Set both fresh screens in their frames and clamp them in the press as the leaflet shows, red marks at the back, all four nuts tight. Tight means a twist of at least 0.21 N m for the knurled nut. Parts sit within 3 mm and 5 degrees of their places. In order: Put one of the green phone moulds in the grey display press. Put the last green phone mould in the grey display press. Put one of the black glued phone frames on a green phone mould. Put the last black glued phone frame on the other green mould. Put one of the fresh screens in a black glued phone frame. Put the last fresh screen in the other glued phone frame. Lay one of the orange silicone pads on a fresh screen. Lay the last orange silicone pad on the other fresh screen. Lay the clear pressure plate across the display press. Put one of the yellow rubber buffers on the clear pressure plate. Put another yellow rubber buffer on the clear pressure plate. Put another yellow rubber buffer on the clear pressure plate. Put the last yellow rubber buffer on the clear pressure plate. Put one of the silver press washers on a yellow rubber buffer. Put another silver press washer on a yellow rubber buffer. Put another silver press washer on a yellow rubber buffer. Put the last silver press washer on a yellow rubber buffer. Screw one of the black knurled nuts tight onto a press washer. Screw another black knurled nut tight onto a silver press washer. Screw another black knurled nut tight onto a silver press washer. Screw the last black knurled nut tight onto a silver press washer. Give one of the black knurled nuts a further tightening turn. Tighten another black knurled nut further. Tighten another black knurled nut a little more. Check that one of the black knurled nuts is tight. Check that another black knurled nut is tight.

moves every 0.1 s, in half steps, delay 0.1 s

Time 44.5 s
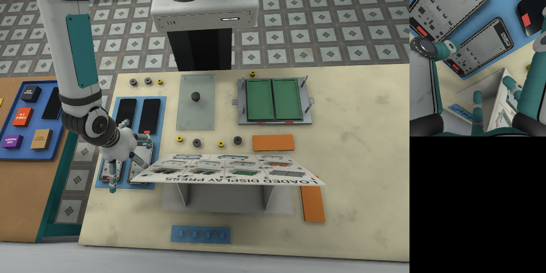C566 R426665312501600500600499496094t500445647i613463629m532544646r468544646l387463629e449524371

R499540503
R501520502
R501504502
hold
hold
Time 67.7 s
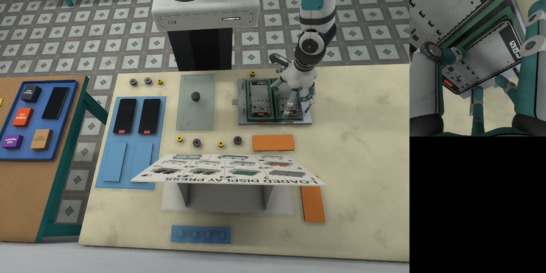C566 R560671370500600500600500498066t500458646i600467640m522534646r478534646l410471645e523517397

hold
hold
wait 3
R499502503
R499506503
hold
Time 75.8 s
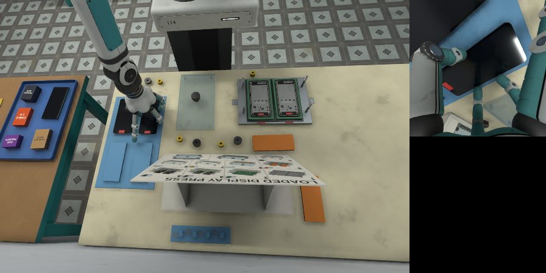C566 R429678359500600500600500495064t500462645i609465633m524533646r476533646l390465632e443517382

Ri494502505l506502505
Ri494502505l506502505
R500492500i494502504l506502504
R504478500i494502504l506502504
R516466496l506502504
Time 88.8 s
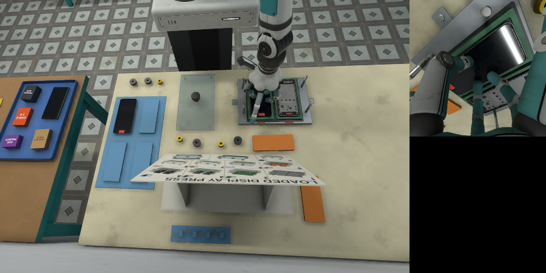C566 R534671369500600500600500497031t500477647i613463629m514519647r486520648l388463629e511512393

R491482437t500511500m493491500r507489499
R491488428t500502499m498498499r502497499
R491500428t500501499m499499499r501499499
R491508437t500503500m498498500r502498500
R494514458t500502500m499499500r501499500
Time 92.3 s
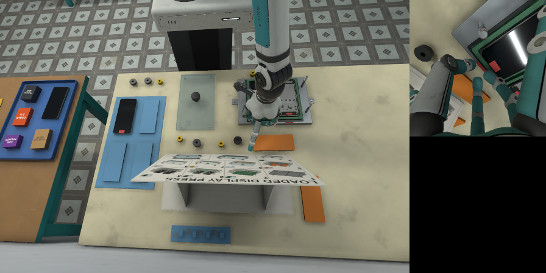C566 R530673346500600500600500497021t500481647i611464631m511515646r489515647l387463629e507517382

Ri503499497
hold
Ri503499497
R497500504
hold
R498500505
R498500505
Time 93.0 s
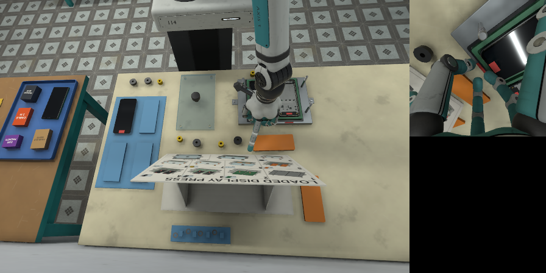C566 R530673347500600500600500497022t500481647i612464630m511515646r489515647l387463629e507517382

R498500508
R496498509
R495498507
R497498506
R497498506
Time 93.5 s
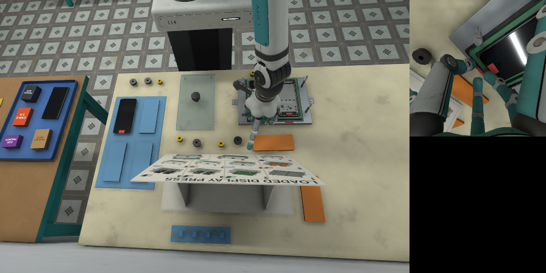C566 R530673348500600500600500497022t500481647i612464630m510515646r489515647l387463629e507517382

R497498506
R495498507m502500501
Rm503500501
R497500506m504500502
Rm504501502
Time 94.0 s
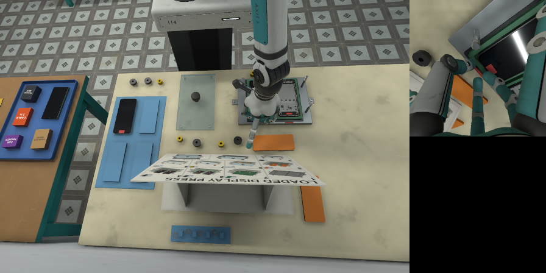C566 R529673349500600500600500497021t500481647i612464630m510514646r489515647l387463629e507517383

hold
Rm504503502
hold
R498494501t500498500m505505502r499502500
R498480501t500494500m507509502r497505500
R495460503t500491500m507510501r495507500
R484438504t500489500m505509499r493509500
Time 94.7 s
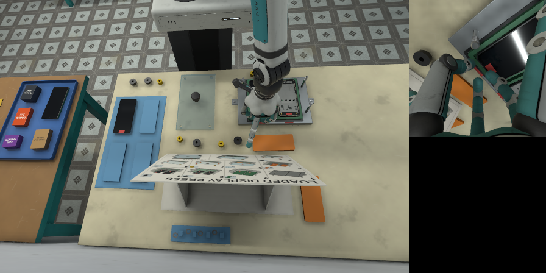C566 R529670349500600500600500497030t500477647i612464630m516519648r487518647l387463629e505514385

R467430502t500489500m504508499r493509500
R437440504t500489500m505508499r492510500
R410454505t500489500m506509500r493510500
R396468505t500489500m507509500r493510500
R393478507t500489500m507509500r493510500
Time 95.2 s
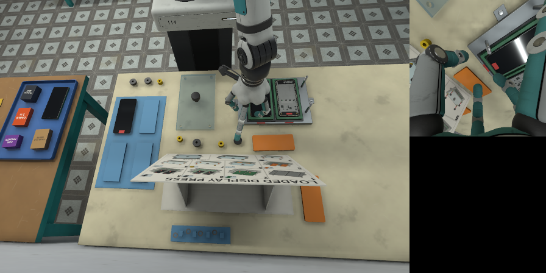C566 R514655350501600500600499497063t500460647i612464630m523532647r477531647l387463629e490503396

R391486508t500489500m507509500r493510500
R391490508
R391494508r497504500
R389498509m501502500
R389502509
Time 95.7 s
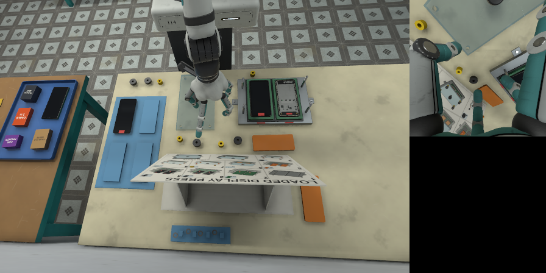C566 R484652352501600500600499497088t500448647i612464630m531542647r470542647l387463629e477500400

R389504509499502503500
R390506511
R391508513
R391510513
R388514512
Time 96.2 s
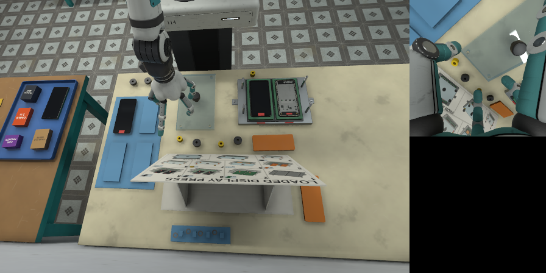C566 R452654354501600500600499496089t500448647i612464630m531542647r469542647l387463629e464501399

R391518513
R392520514
R392524514
R394528513
R398534513
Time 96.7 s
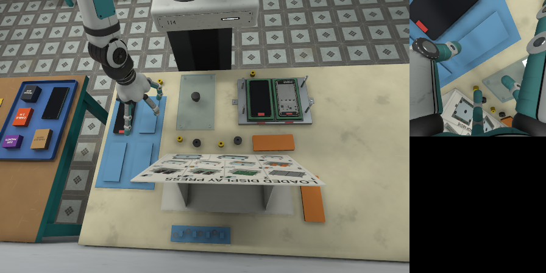C566 R426659358501600500600499496089t500448647i612464630m531542647r469542647l387463629e448506395

R407540513
R422546512
R443546508
R466542504
R483532502
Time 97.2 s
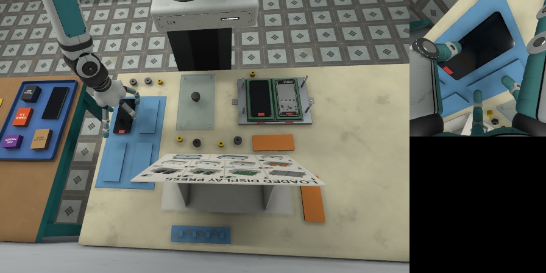C566 R405672360501600500600499496089t500448647i612464630m531542647r469542647l387463629e433516390

R495516503
hold
hold
hold
R500500500
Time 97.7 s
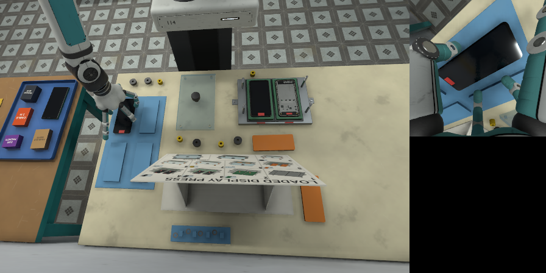C566 R404674360500600500600500496089t500448647i612464630m531542647r469542647l387463629e432518389

hold
R503502501
R504508500500502500500
R503510501
R500508500
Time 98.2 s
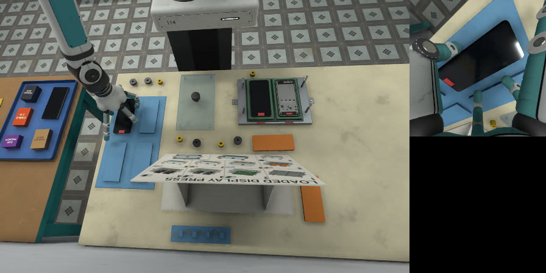C566 R404676360500600500600500495089t500448647i612464630m531542647r469542647l387463629e431519388

R501508502
R501510502
R501508502
hold
hold
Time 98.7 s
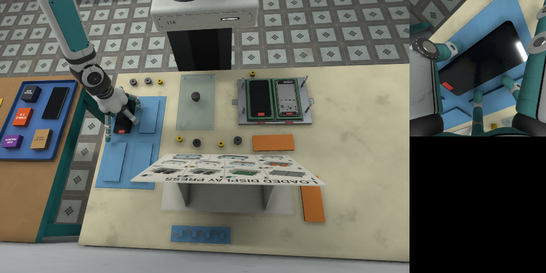C566 R404678360500600500600500495089t500448647i612464630m531542647r469542647l387463629e430521387

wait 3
R502498504
hold
hold
R501498502
R501496502
hold
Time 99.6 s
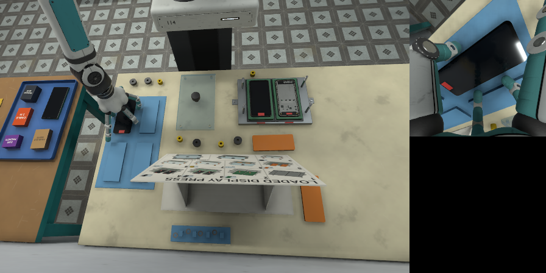C566 R404678360500600500600500495089t500448647i612464630m531542647r469542647l387463629e430520387

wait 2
Rt500504500i501500499m498497500r502497500
Rt500507500m496494500r504494500
Rt500510500m494492500r506492500
Rt500511500m493491500r507491500
Rt500502500m499499500r501498500
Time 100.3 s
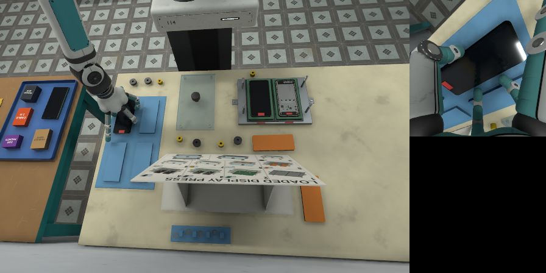C566 R404678360500600500600500495068t500458647i611464631m525534647r476534647l387463629e430520387

Rt500506499i500500499m497496499r503496499l502501502
Rt500508497i497501503m496494498r504494498l506502505
Ri494502505l507503506
Rt500505499i494502505l506502505
Ri494502504l506502505
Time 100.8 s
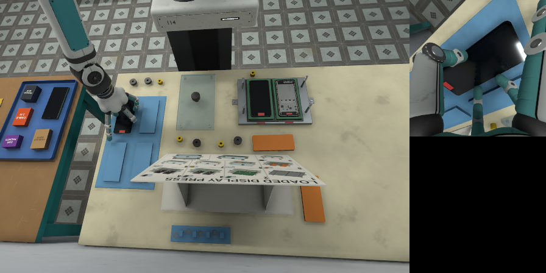C566 R404678360500600500600500495063t500462646i604466637m523532646r477533646l394466635e430520387

Ri495501503l506502505
Ri496501503l506502504
Ri494502504l505502504
R503492501
R505478502i498501501l504501502
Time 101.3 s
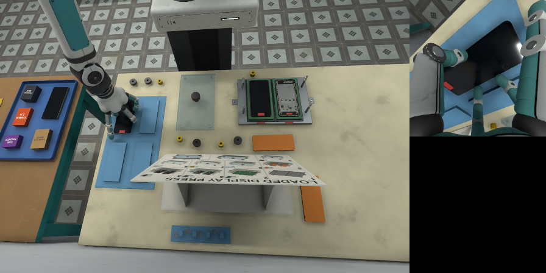C566 R405677360500600500600500495063t500461646i597469642m523532646r477533646l401468640e431520387

R515464499i499500500l500499500
R529454496i499500500l499499499
R550450492i497501501
R570450487i496501502
R587456485i496502502
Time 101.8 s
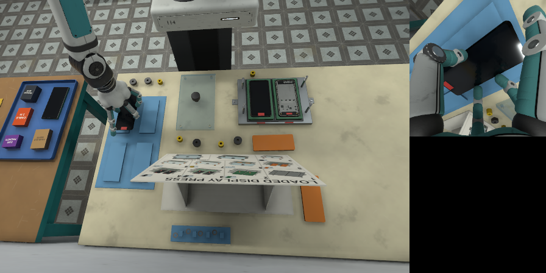C566 R415666358500600500600500495063t500461646i593470643m523532646r477532646l403468642e442510392

R594464486i496502502
R599470486499498498500
R602474487
R603478488
R604482490
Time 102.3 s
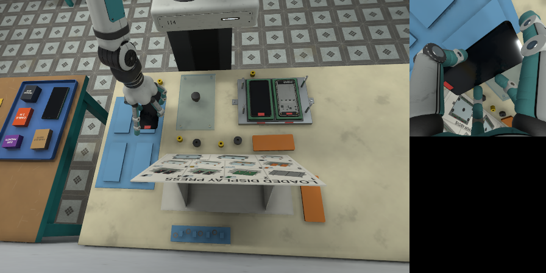C566 R442658354499600500600501496063t500461646i590471645m523532646r477532646l403468642e459503395

R603484493
R604486495
R606490498
R604490499
R603492502
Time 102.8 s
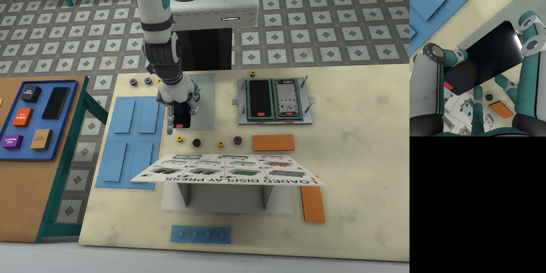C566 R471654352499600500600501496063t500461646i590471645m523532646r477532646l403468642e473500398

R605494505501498497500
R605494510
R603496511
R604498513
R603498515
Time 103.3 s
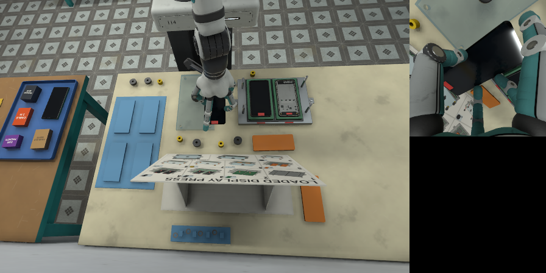C566 R500653355499600500600501497062t500461646i590471645m523532646r477532646l403468642e485500400

R602500518
R603502522
R603504522
R602506525
R600510526
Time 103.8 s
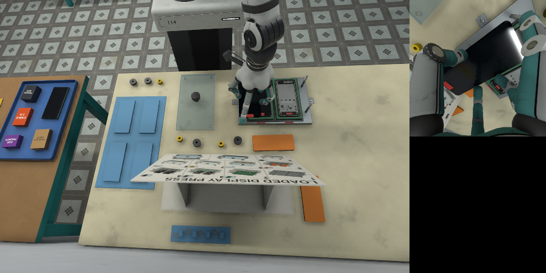C566 R528654361499600500600501497062t500461646i590471645m523532646r477532646l403468642e498503401

R601514528
R597520530501498497500
R593528530
R581536525
R563544521
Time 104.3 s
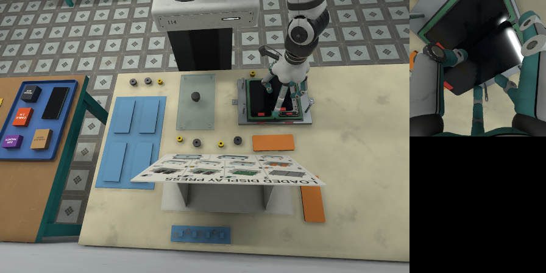C566 R555662369499600500600501498062t500461646i590471645m523532646r477532646l403468642e514510400

R542544514
R522538507
R506526503
R501512502
hold
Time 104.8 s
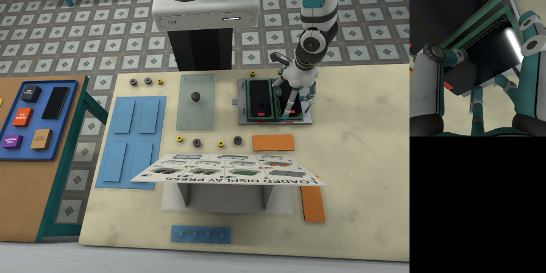C566 R560670370500600500600500498062t500461646i590471645m523532646r477532646l403468642e522516398

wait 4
R496498500
hold
hold
hold
R498502501
R496508502
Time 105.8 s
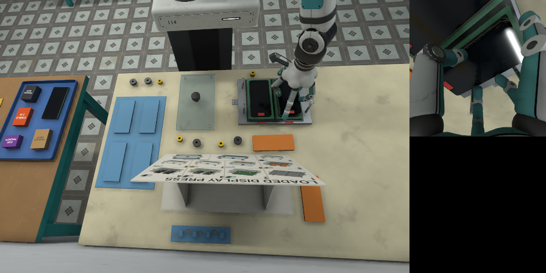C566 R560670370500600500600500498062t500461646i590471645m523532646r477532646l403468642e522516397

R496512502500502500500
R496512502
hold
hold
hold
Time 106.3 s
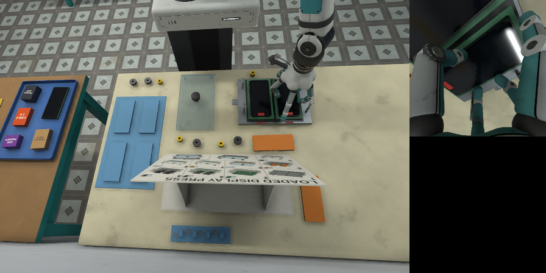C566 R559673370500600500600500497062t500461646i590471645m523532646r477532646l403468642e523518396

hold
hold
R500498500
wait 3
R499500503
hold
hold
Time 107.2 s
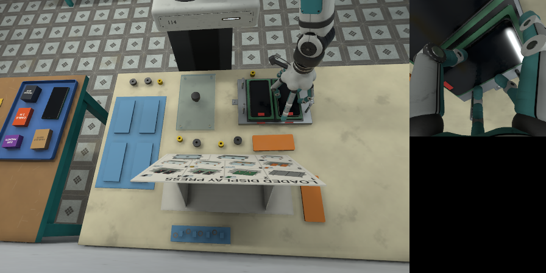C566 R560673370500600500600500497062t500461646i590471645m523532646r477532646l403468642e524518396

hold
Rt500504498i502499499m498497499r502497499l496499497
Rt500499499i511496494m501501500r499500500l492498494
Rt500494500i518494488m504505500r496504500l486496489
Rt500492501i517494488m505506501r495506501l487496490
Ri512496491
Ri507497494
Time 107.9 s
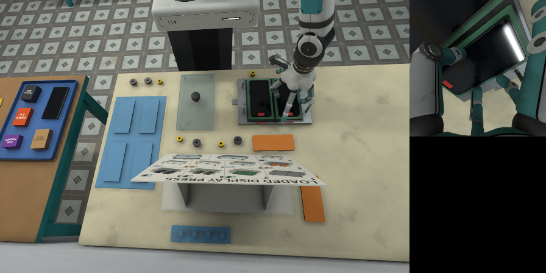C566 R560673370500600500600500497074t500455646i606466634m526536646r474536647l394465635e524518396

Ri505498496l496499496
Rl496499496
hold
Rl498499498
hold
Rl497499498
Rl496499496
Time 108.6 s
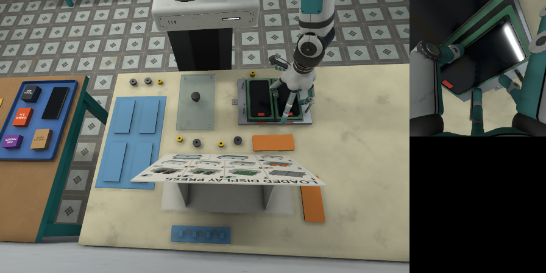C566 R560673370500600500600500497078t500453647i613463629m527538647r472538647l391464632e524518396

R496490502t500501500m499499500r501499500
R496474502t500504499i499501501m497497499r503497499l499500499
R497458499500496500500t500502500i500501500m499498500r501498500l499500499
R496446493500492500500t500502500m499498500r501498500
R492450484500482500500t500505499i498500502m498496499r503496499l502501502
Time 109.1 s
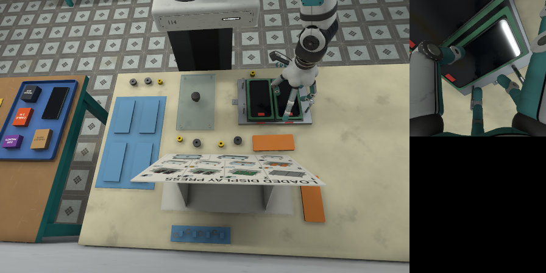C566 R559665370500600500600500500073t500456647i612464630m526536647r474536647l388464629e519513399

R487464475500472500500t500501500i501499499m499500500r501499500l500499500
R485478472500466500500
R486486469498464501500i501500499l499499499
R485490467498464501500m501501500
R483492468500464500500
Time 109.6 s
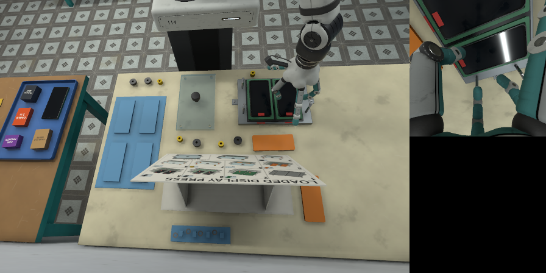C566 R555659361500600500594500534070t500457646i611464631m525535647r475535647l387463629e514511398

R484494470500464500500
R484496470500464500500i502499498
R484496470500464500500
R484496470500466500500
R484498470498464501500i501500499
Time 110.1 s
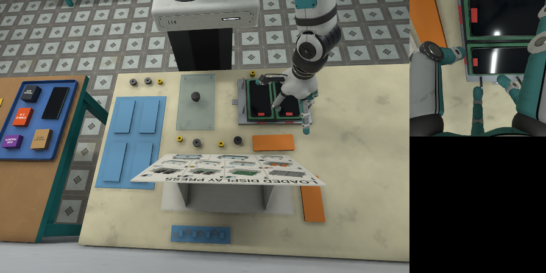C566 R552658353500600501579500561070t500457646i613463629m525535646r475535647l387463629e511511394

R484500470498464501500
R484502470499464498500
R484502470499466498500
R484502470500464500500i502499498
R486504469498464501500
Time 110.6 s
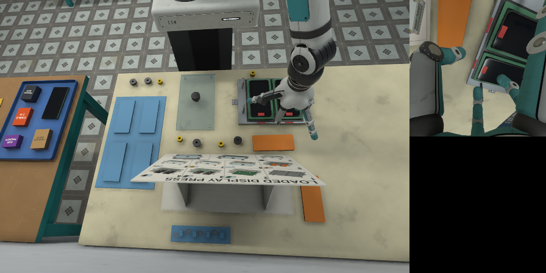C566 R548659344500600500554499584070t500457646i612464630m526535646r475535647l387463629e510513390

R484506470498464501500
R484506470500464500500i500500499
R484508470500464500500
R484510470500466500500
R485514472500466500500
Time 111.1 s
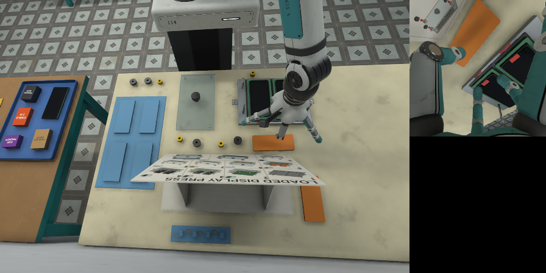C566 R544662335500600501522499597070t500457646i612464629m526535646r475535647l387463629e509517384

R485520472499466498500i500500501
R487532475497472499500
R492544484498482501500i500500501
R494548494500490500500
R496542500
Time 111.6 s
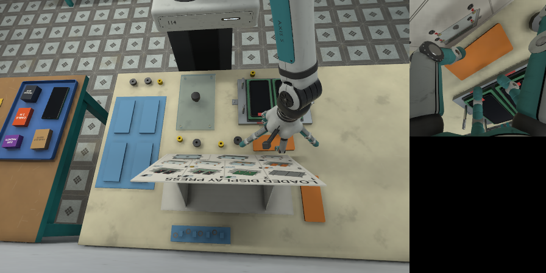C566 R542673329500600501500499600070t500457646i612464630m526535646r475535647l387463629e511524376

R496526502i501500499
R499510503
hold
Ri502499498
hold
hold
